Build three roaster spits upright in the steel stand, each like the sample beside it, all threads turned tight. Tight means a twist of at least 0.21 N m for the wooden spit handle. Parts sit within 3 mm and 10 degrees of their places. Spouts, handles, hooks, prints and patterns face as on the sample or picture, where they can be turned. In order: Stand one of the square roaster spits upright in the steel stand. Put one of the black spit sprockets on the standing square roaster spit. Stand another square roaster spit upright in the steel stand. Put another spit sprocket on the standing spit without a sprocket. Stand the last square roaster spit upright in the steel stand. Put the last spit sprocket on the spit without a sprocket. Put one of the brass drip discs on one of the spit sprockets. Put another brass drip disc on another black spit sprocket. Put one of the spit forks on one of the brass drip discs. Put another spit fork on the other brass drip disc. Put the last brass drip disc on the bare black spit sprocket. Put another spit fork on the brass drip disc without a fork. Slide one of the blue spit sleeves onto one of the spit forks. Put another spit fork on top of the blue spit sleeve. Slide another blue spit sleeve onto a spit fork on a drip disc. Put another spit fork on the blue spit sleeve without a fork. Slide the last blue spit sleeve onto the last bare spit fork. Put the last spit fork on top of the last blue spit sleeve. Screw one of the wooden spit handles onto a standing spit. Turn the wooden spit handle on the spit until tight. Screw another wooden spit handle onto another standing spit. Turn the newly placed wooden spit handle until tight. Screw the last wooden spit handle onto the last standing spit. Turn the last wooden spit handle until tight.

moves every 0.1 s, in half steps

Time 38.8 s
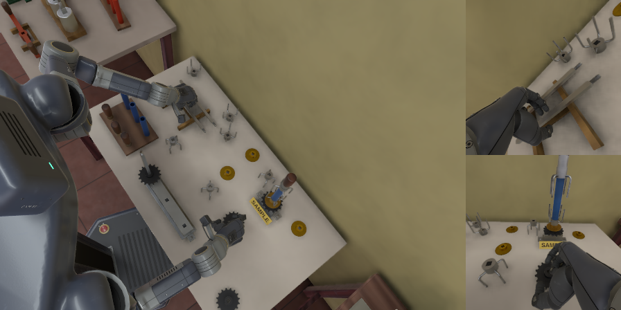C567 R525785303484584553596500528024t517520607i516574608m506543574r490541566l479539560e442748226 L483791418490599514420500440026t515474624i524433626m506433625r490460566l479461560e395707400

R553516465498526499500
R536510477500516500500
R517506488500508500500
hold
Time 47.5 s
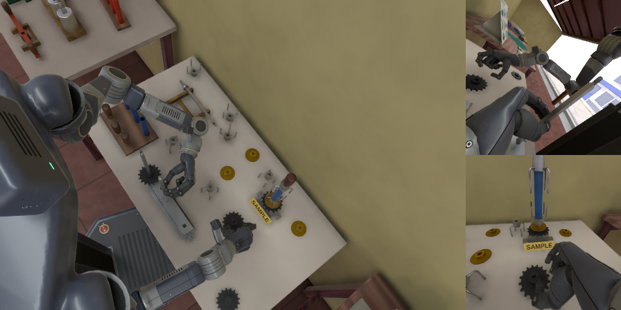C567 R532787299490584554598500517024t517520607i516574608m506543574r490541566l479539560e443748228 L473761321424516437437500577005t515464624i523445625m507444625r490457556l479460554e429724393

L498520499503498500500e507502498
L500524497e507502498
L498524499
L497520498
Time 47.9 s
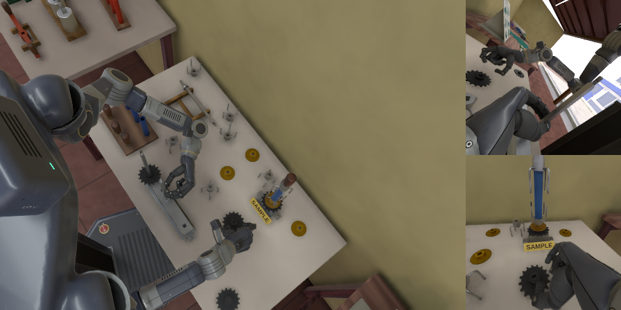C567 R532788299490584554598500517024t517520607i516574608m506543574r490541566l479539560e443748228 L473767321424517437436499577005t514464624i523445625m507444625r490457556l479460554e430725392

L498514499
hold
L498500499
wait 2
L498500499t501492498i499504499m500504499l500501501
L498502499t499500500i500501500m500501500l500500501
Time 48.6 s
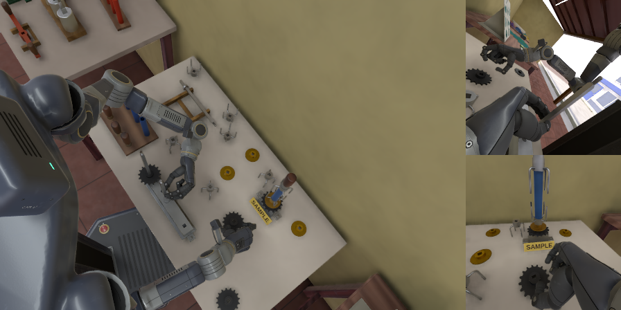C567 R532787299490584554598500517024t517520607i516574608m506543574r490541566l479539560e443748228 L473768321424517437436499577005t515464624i523444626m507444625r490457556l479460554e431726391

L498500499t500502500i500499500m500499500l500499500
Lt500502500i500497500m500497500l500499499
L498498499t500503500i500496500m500496500
L502498501t500507500i500491500m500491500r500502502l501500501
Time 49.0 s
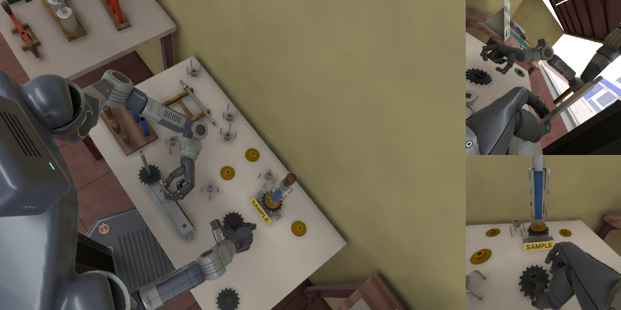C567 R532788299490584554598500517024t517520607i516574608m506543574r490541566l479539560e443748228 L473768321424517437436499577011t514467624i523441626m507441626r490456556l478460554e431726391

L514498511t500508500i500489499m499490499r500501503l501501503
L529500525503498500500r500502507l501501504
L534500537506496499500i501496500r500500505l501501504
L534500544508494499500r500501502l500500502e524480511
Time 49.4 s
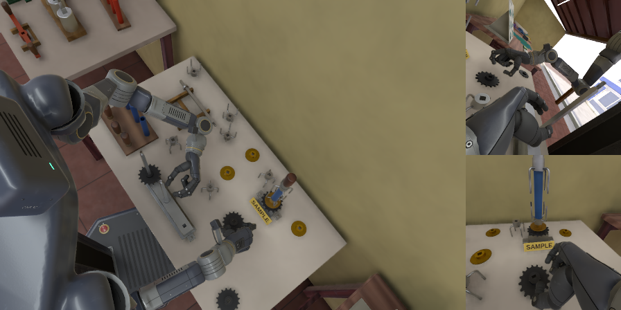C567 R532788299490584554598500517024t517520607i516574608m506543574r490541566l479539560e443748228 L479769326425518436435497576029t514475624i523431625m506431625r490459562l479461558e434725391

L528500555517490498500t501501500r500500502l500500501
L522502563525484497500
L516502564527482495500r500500502
L511502560528482497500r500500502e471466531
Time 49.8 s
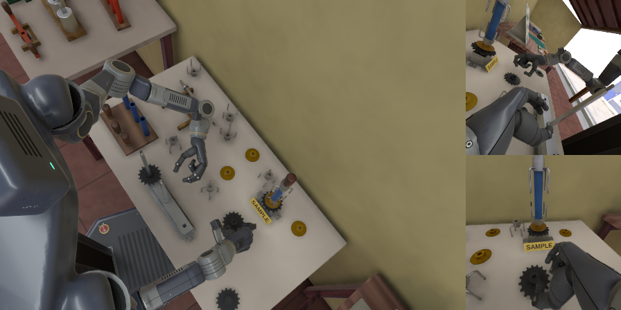C567 R532787299490584554598500517024t517520607i516574608m506543574r490541566l479539560e443748228 L485770340433530432427487567030t515476624i524431626m506431625r490459564l478461559e432718397

L508504557528480497500e466464530
L505502558528480497500r500501501
L505502558531480496500r500501501
L504504557531480496500
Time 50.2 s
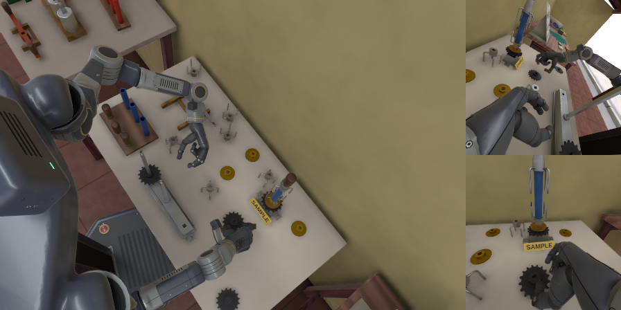C567 R532787299490584554598500517024t517520607i516574608m506543574r490541566l479539560e443748228 L487771351443545431418477553030t515476624i524431626m506431625r490459565l478461559e424711402

L502504555529480495500
L503502554529480495500e466464517
L503502554531480496500e469460516
L503502554531480496500e470464512
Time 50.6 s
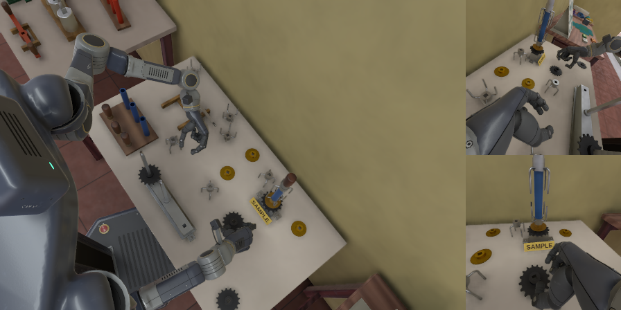C567 R532787299490584554598500517024t517520607i516574608m506543574r490541566l479539560e443748228 L488773366456564437410469531030t515476624i524431626m506431625r490460566l478461559e416703406

L502502552531478496500e470466509
L502504552531478496500e473466509
L502504552531480496500e478466508
L503502554531480496500e481464508
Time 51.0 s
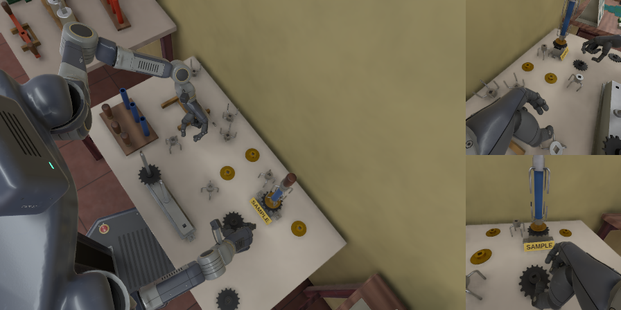C567 R532787299490584554598500517024t517520607i516574608m506543574r490541566l479539560e443748228 L490774379468579448406467508030t515476624i524431626m506431625r490460566l478461559e410696408

L503504554531480496500e484462508
L503504551532480495500e494462508
L503504551531480496500e497460508
L505504552531480496500e507460508
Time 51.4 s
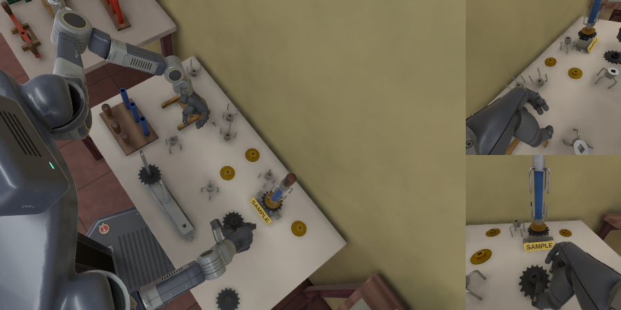C567 R532787299490584554598500517024t517520607i516574608m506543574r490541566l479539560e443748228 L491776392477590463406470485030t515476624i524431626m506431625r490460566l478461559e408687410

L505504552531480496500e514456508
L503504551531478496500e515460507
L503506551531478496500
L504506549529480495500
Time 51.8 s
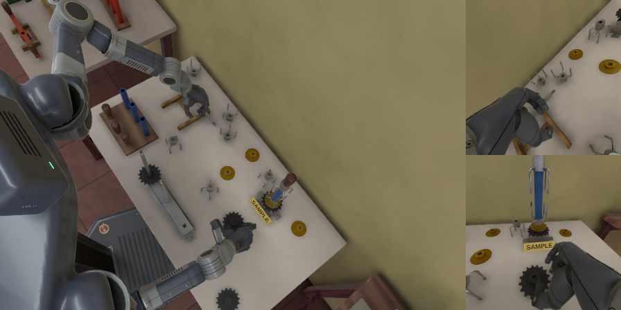C567 R532787299490584554598500517024t517520607i516574608m506543574r490541566l479539560e443748228 L492778404484597482409479464030t515476624i524431626m506431625r490460566l478461559e411680411

L505504552531480496500
L505504552532480495500
L504504547529482495500
L503504541525482497500
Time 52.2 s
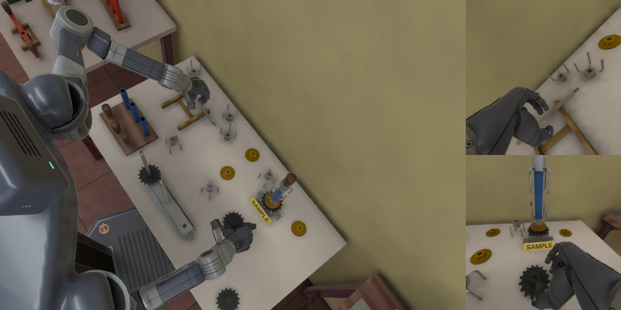C567 R532787299490584554598500517024t517520607i516574608m506543574r490541566l479539560e443748228 L494779416489599502415491448030t515476624i524431626m506431625r490460566l478461559e409687410

L503504535522484497500
L502502527518488496500
L500500516511494499500
hold
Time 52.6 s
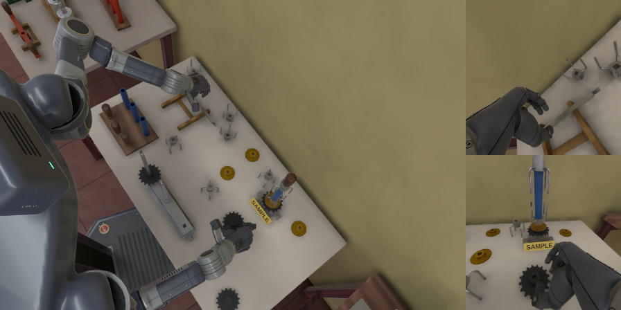C567 R532787299490584554598500517024t517520607i516574608m506543574r490541566l479539560e443748228 L494780423490599514420500440030t515476624i524431626m506431625r490460566l478461559e408693408

hold
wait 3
L498500496
hold
hold
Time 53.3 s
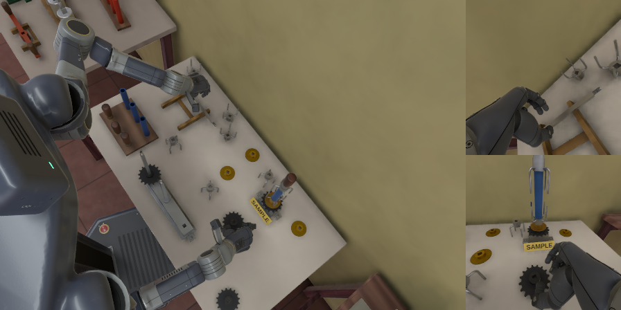C567 R532787299490584554598500517024t517520607i516574608m506543574r490541566l479539560e443748228 L494780423490598514420500440030t515476624i524431626m506431625r490460566l478461559e408694408

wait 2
R500494500501500498500
R503488505504502498500
R509480512508502499500
R513472516510502500500
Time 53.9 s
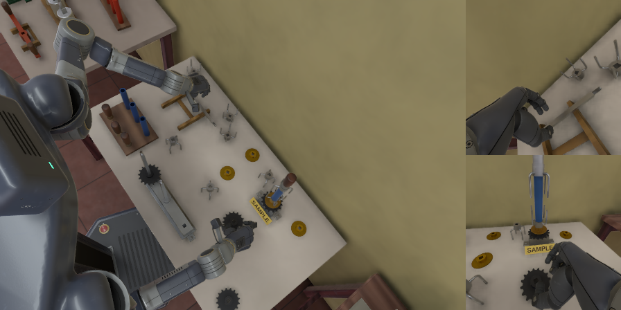C567 R534785301491582556599499517024t517520607i516574608m506543574r490541566l479539560e444748228 L494780423490598514420500440030t515476624i524431626m506431625r490460566l478461559e408694408

R516464518511502499500
R521454522514504498500
R525446523515504497500
R530438521517504495500
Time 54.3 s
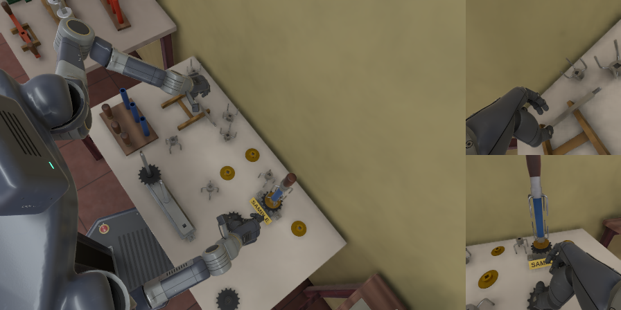C567 R538775306494576564599496514024t517520607i516574608m506543574r490541566l479539560e447749232 L494780423490598514420500440030t515476624i524431626m506431625r490460566l478461559e408694408

R535428520519504495500
R540420517521502493500
R543412511519502492500e537504521
R545406505519504489500e543502513
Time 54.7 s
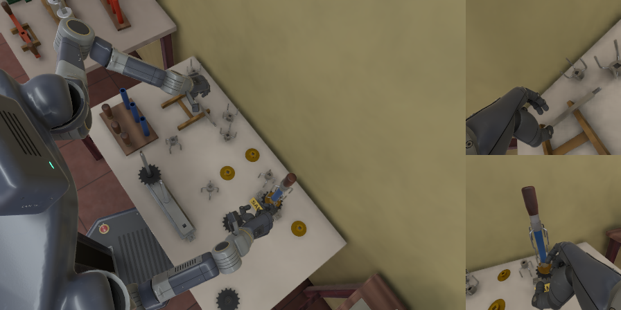C567 R547759311498567574599490511024t517520607i516574608m506543574r490541566l479539560e454750237 L495780423490598514420500440030t515476624i524431626m506431625r490460566l478461559e408694408

R548394497518504486500e551500507
R544396489516500487500e554496502
R539402483514500486500e554494497
R535404474512500484500e554494487
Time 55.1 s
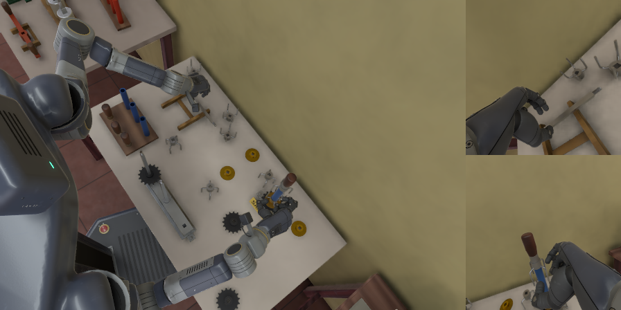C567 R557735310506557582597478508024t517520607i516574608m506543574r490541566l479539560e465749238 L495780423490598514420500440030t515476624i524431626m506431625r490460566l478461559e408694408

R530410468508500486500e554490477
R525416461504500485500e553486468
R519426456501498486500e549484460
R513438451497498488500e543482452
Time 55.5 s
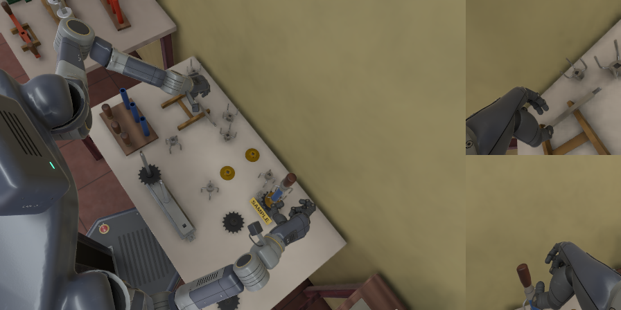C567 R564717302511553584594468508024t517520607i516574608m506543574r490541566l479539560e476746231 L494780423490598514420500440030t515476624i524431626m506431625r490460566l478461559e408694408

R507450449493498489500e537480443
R501462447491498493500e531476438
R498476445490500497500e523474432
R495486442487500500500e516472428
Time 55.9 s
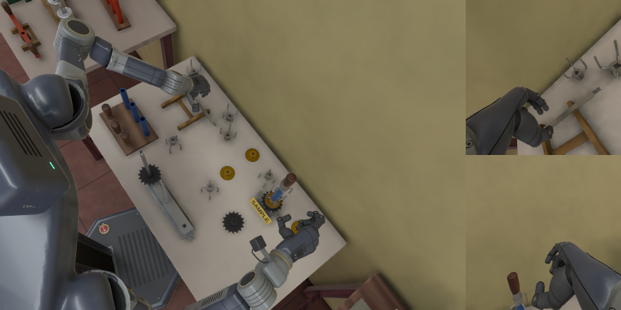C567 R565709291514558580592463511024t517520607i516574608m506543574r490541566l479539560e483742217 L495780423490598514420500440030t515476624i524431626m506431625r490460566l478461559e408694408

R491498440485500503500e509468428
R487508439484500508500e500466426
R483518438486502512500e490466429
R480524438484504513500e484466434
